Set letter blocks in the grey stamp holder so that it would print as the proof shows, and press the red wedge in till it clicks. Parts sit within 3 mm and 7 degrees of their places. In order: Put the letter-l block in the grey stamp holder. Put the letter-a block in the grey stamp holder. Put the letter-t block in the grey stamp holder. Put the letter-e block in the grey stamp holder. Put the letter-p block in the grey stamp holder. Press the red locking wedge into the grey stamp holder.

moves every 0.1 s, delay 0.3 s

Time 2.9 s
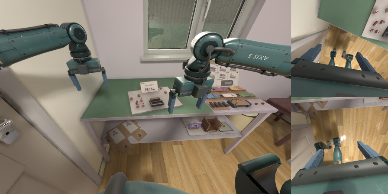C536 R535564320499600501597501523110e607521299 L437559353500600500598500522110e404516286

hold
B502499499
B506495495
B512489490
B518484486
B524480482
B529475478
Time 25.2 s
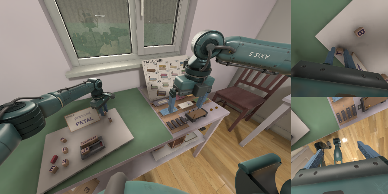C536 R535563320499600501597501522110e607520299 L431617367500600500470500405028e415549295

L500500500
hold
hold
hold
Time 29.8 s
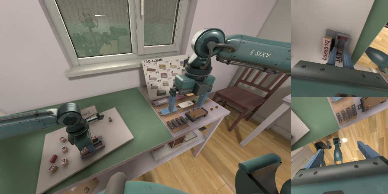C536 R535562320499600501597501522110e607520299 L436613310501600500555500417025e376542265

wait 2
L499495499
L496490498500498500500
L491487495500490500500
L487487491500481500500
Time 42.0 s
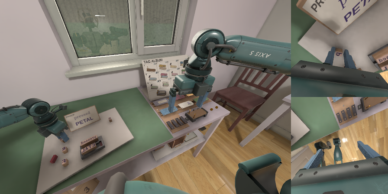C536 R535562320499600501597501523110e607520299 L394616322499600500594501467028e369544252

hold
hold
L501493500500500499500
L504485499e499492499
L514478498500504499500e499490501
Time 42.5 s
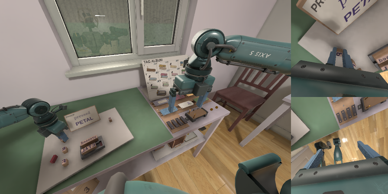C536 R535562320499600501597501523110e607520299 L394616322500600500594501467019e369544252

L526475496500510500500e502490504
L540478495499516500500e505491511
L551485493499521500500e508494517
L556493492500523500500e510496520
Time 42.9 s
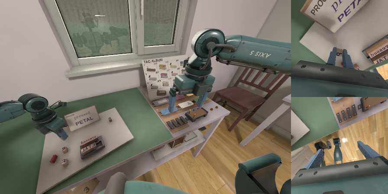C536 R535562320499600501597501522110e607520299 L402606321500600501590500457019e369540253

L556499492500523500500
L551501493500521499500
L545502494500519499500
L537504495500514500500
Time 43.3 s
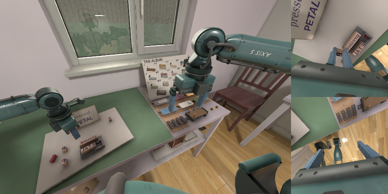C536 R535561320499600501597501522110e607520299 L424603317500600500573500432019e374537262

L528505496499509500500
L518505497
L510506498
L505504499
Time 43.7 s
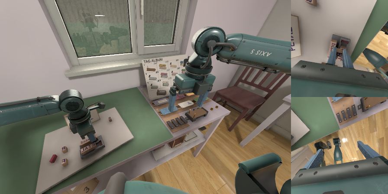C536 R535561320499600501597501522110e607520299 L440604315500600500557500418019e380538271

hold
hold
hold
hold
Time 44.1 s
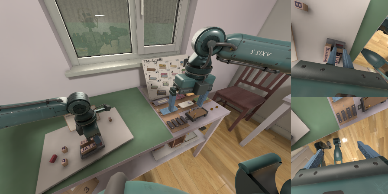C536 R535561320499600501597501523110e607520299 L443606314500600499556499417019e381539272

L499503500501501500500
L498507500
L499510500e501501501
L500511501
L500510500
L500509500
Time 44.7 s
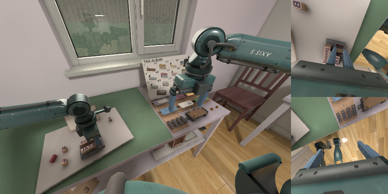C536 R535561320499600501597501523110e607520299 L443609314500600500555500417019e381540272

L499507500
L499505500
L498503499
L497501498
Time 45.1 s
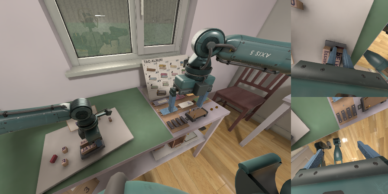C536 R535562320499600501597501523110e607520299 L443613314500600500555500417019e382542273

hold
hold
hold
L500500500500500500510
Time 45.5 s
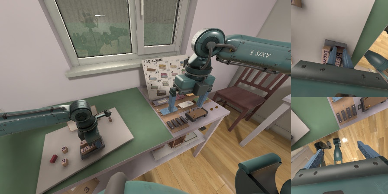C536 R535562320499600501597501522110e607520299 L442613314500600500555500417019e381542272

L500500500500500500509
hold
hold
hold
hold
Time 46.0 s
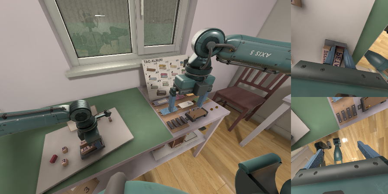C536 R535562320499600501597501523110e607520299 L442613314500600500555500417028e381542272

L499494500
L497487499500501500500
L489483496500503500500
L478482492500505500507
L465488487500510500500
L454496483500514500500
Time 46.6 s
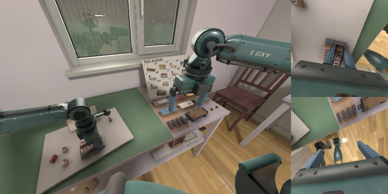C536 R535562320499600501597501523110e607520299 L440609313500600500554500416028e379540269

L448500481500516500500e477498453
L448501481500517500500
L453502483500516500500
L459504485499513500500
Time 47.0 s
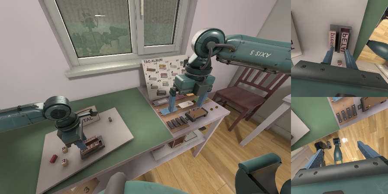C536 R535562320499600500597501523110e607520299 L424606308500600501540500408035e369539252

L467506488499510501500
L475507491500506501500
L485508495500503500500
L492508497
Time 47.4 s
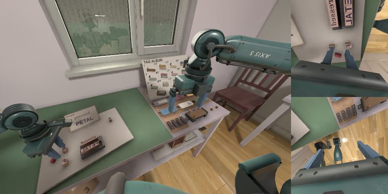C536 R535562320499600500597501523110e607520299 L404607301501600500519500402035e364540236

L497505499
hold
hold
hold
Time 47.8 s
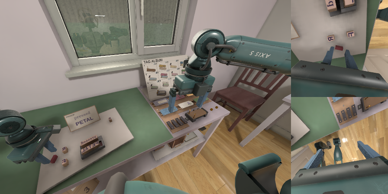C536 R535562320499600501597501522110e607520299 L398611298501600500515500401035e364541232

hold
L500504501
L501509502500500501500
L501512501
L500512500
L500508500
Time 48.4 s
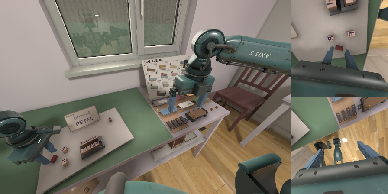C536 R535562320499600501597501523110e607520299 L398612299500600500515500401035e364542233

L500505500
hold
hold
L500500500500500500465
